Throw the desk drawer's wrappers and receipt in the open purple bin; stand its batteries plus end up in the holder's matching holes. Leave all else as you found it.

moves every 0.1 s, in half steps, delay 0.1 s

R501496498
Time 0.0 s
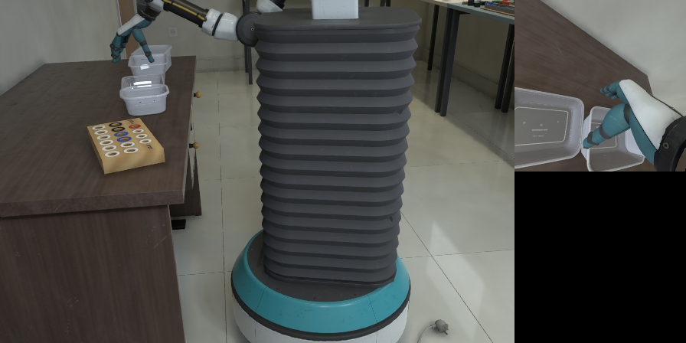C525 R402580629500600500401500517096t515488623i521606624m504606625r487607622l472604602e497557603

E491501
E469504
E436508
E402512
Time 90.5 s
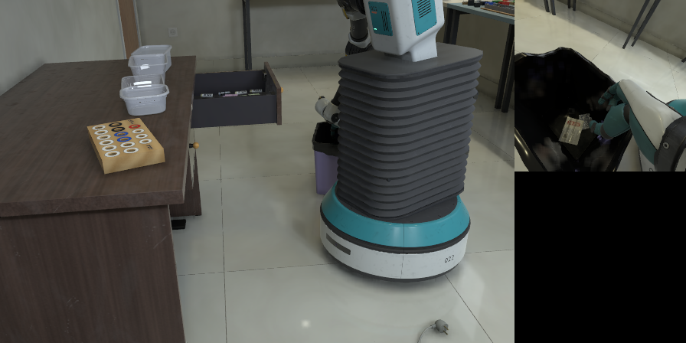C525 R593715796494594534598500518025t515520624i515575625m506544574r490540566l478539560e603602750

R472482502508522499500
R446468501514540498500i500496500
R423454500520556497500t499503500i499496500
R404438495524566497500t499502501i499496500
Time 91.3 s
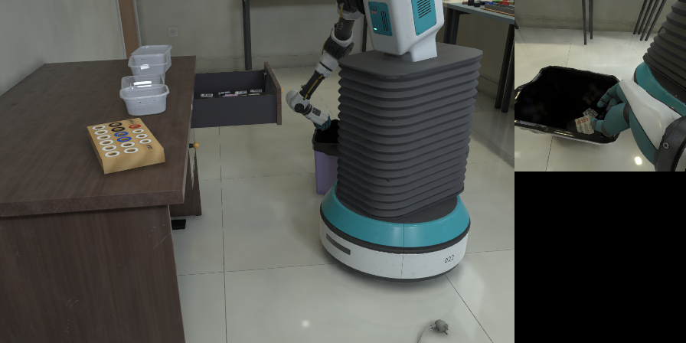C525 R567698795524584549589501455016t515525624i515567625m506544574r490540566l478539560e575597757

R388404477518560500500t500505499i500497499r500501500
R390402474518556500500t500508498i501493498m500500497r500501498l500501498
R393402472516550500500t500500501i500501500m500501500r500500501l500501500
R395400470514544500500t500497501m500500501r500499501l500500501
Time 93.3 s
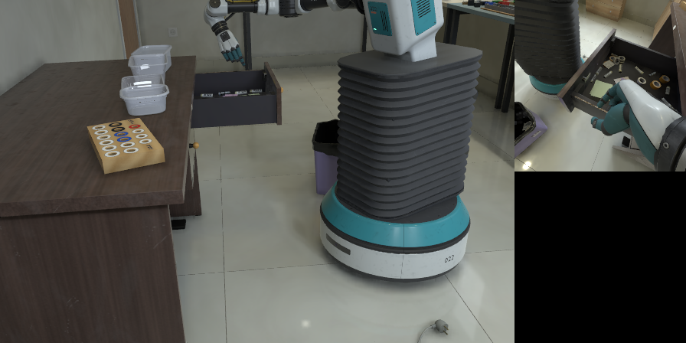C525 R482610741538591515524506403012t515528624i515566625m507544574r490540566l479539560e533560758

R527532367459450514500
R533540372458450516500
R536546374458450518500
R536546380460454519500
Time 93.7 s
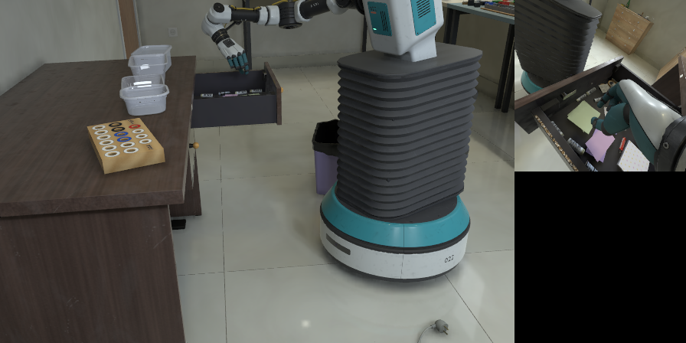C525 R486618712524597498559484421012t515528624i515566625m507544574r490540566l479539560e533572753

R537544386462456521500
R535538398466462521500
R531532417470470518500
R524524436478480515500
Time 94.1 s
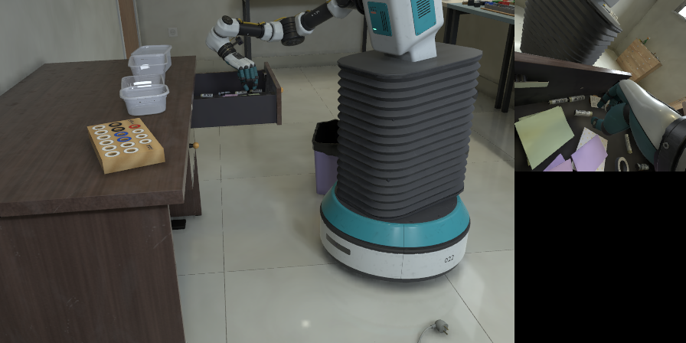C525 R492626691514597481580478444012t515528624i515566625m507544574r490540566l479539560e534586746

R518516453483486512500
R510508470489492508500
R506502487
hold
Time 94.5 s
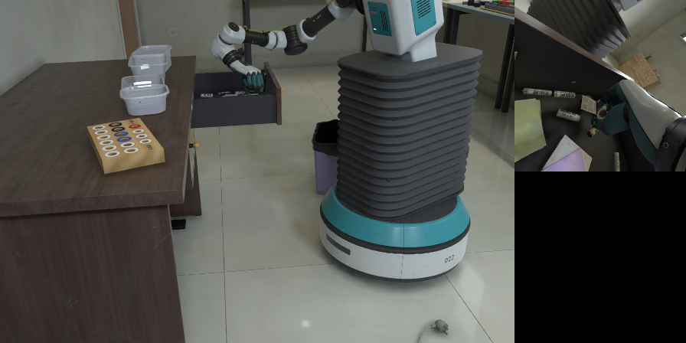C525 R494629684510596474585478452012t515528624i515566625m507544574r490540566l479539560e536590743

hold
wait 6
R504496499
hold
hold
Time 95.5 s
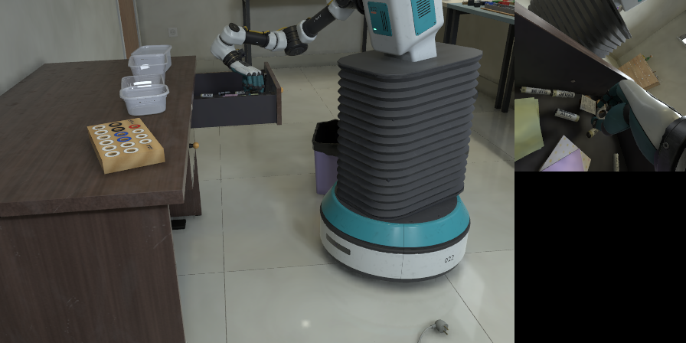C525 R494629684510596474584478451012t515528624i515566625m507544574r490540566l479539560e536590744

hold
R510502501
R516506502500498502500
R523514503
R525520503
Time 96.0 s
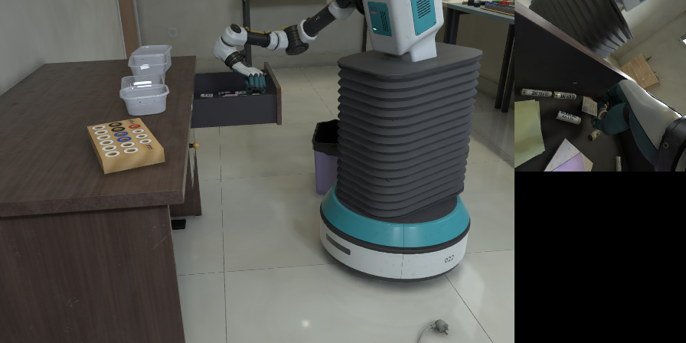C525 R497631685510596474585478452012t515528624i515566625m507544574r490540566l479539560e537590745

R520524501
R512522500
R506516499
R504510499
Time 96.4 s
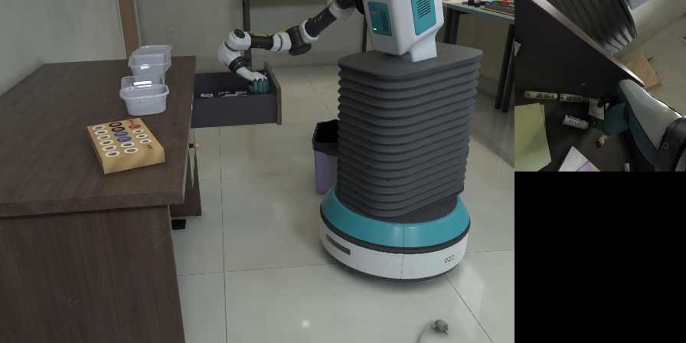C525 R499636685510596474585478452012t515528624i515566625m507544574r490540566l479539560e540591746

R504504499
hold
hold
R502496500t500505500i500497500
R502492500
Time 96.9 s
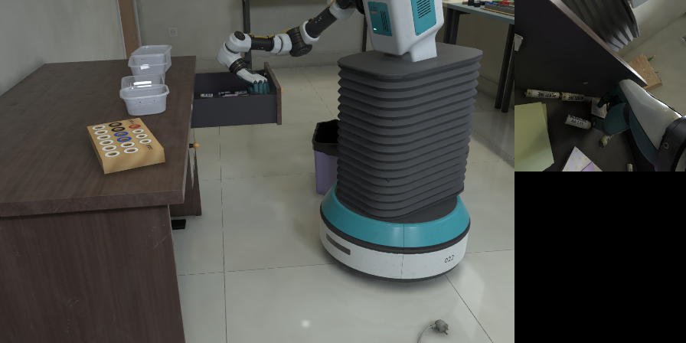C525 R499637685510596474585478452011t515529624i515565625m507544574r490540566l479539560e540592746

Rt500505500
R502490500t500504500i500497500
R502492500t500504500i500497500
R502492500t500504500i500497500
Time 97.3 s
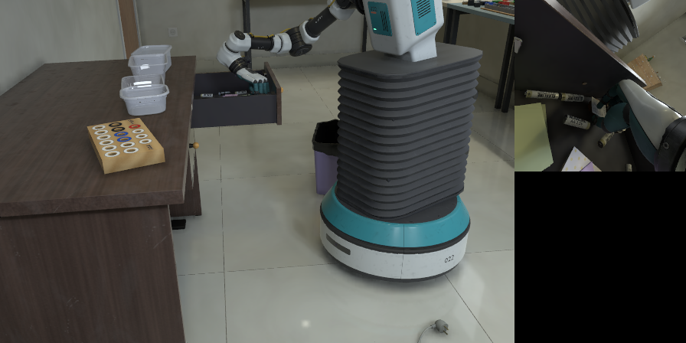C525 R499636685510596474585478452004t515534624i515562625m507544574r490540566l479539560e540591746

R502492500t500504500i501496500
R502492500t500504500
R502492500t500504500i501496500
Rt500504500i500496500
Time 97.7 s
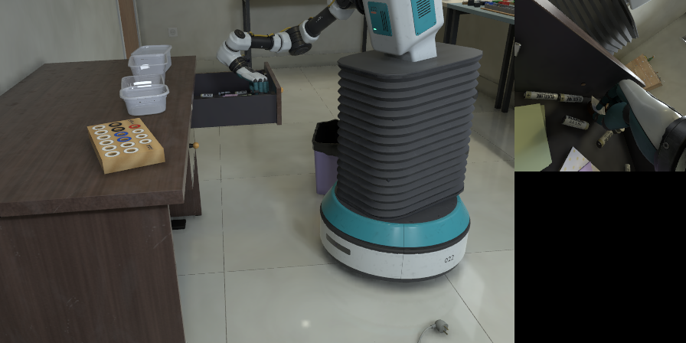C525 R499635685510596474585478452000t515539624i516558625m507544574r490540566l479539560e540590747

Rt500504500
Rt500505500i500496500
Rt500505500i501496500
Rt500505500i501495500
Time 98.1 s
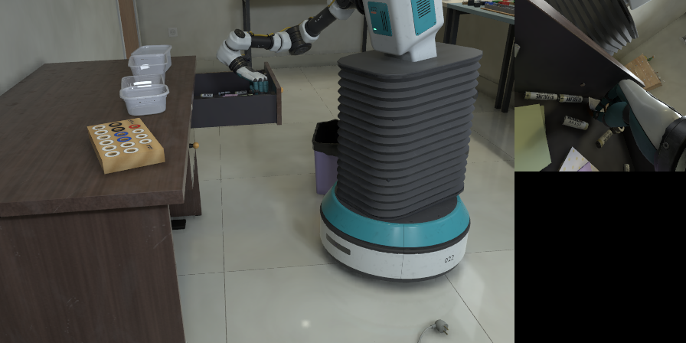C525 R499635685510596474585478452000t515542625i516556626m506544574r490540566l479539560e539590747

Ri501493499
Ri501492498
Rt500508498i500494498
Rt501513496i502490497m500500499r500501498l500500499
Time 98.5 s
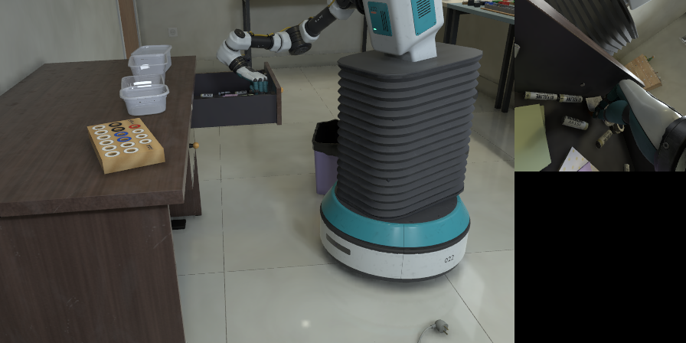C525 R499635685510596474585478452000t515541626i516554626m506544574r490540566l479539560e539590747

Rt501518494i502486495m500500497r500500497l501500497
R502492500t501519494i502485495r500500497
R502486500m500500497r500500497l501500497
R502478500m500500497r500500497
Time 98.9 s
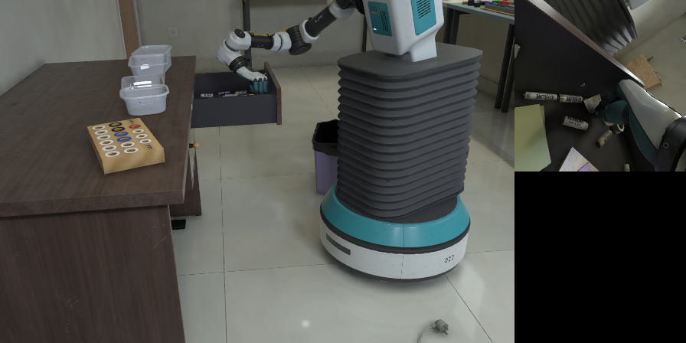C525 R499634685510596474585478452000t515542626i516554626m506544571r490540563l479539557e539590747

R502470500m500500497r500500497l500500498
R502460500m500500497r500500497l500500498
R502452500m500500497l500501498
R502458500m500500497r500501497l500501498
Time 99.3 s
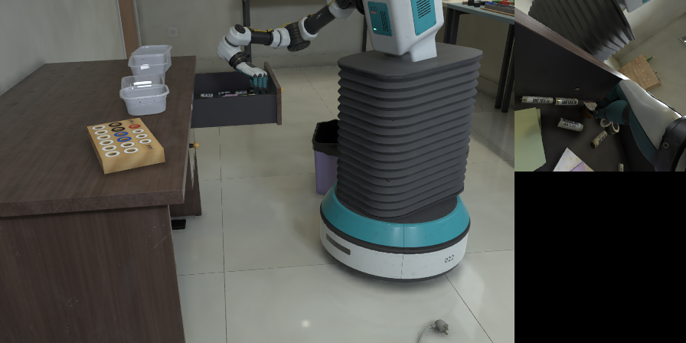C525 R499628685510596474585478452000t515542626i516554626m506544568r490540560l479539554e538585750

R502476500m500500497l500501498
Rm500500497l500501498
Rm500500497r499501499
Rm500501498l500501499
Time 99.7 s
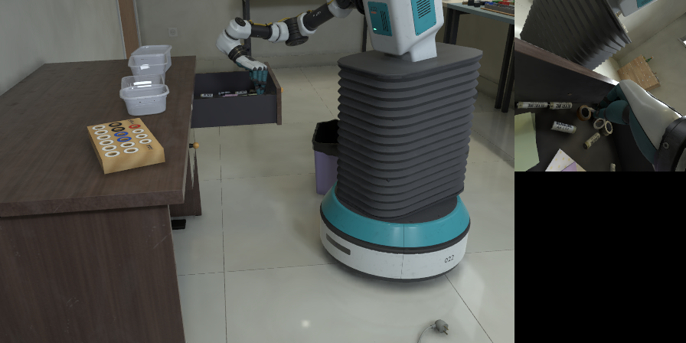C525 R499625685510596474585478452000t515542626i516554626m506545563r490541557l478541551e537583751

Rr500501499
Rr500502499
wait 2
R502472500502500500500
R502442500
R502408498500500500500
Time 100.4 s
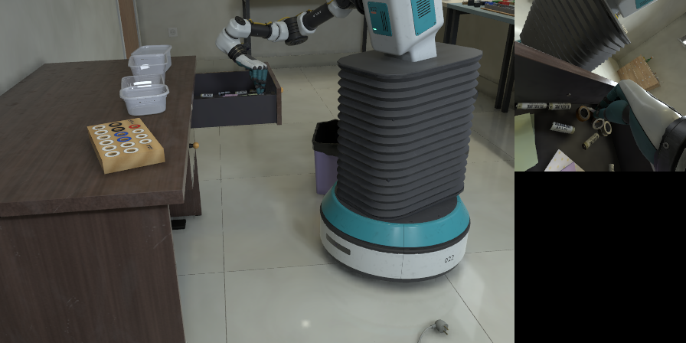C525 R499620685510596475585479452000t515542626i516554626m506546563r490543556l478542551e536580752

R504390499
R497384508506506497500
R489392526515514492500
R473418552528530486500
